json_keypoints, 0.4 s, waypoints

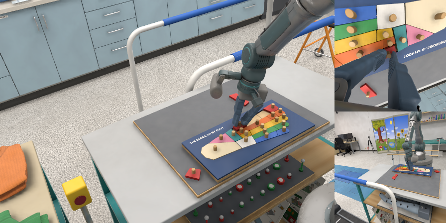R 485 2 853, 12 17 -98, 56 80 21, 11. Base. Camera -133 571 1508, 73 -36 -58, -51 -85 -11
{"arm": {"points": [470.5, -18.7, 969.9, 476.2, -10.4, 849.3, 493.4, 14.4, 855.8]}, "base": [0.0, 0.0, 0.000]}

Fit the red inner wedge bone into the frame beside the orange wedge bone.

{"arm": {"points": [470.2, -14.8, 962.5, 476.4, -6.1, 842.1, 492.9, 17.7, 848.3]}, "base": [0.1, -0.1, 0.000]}
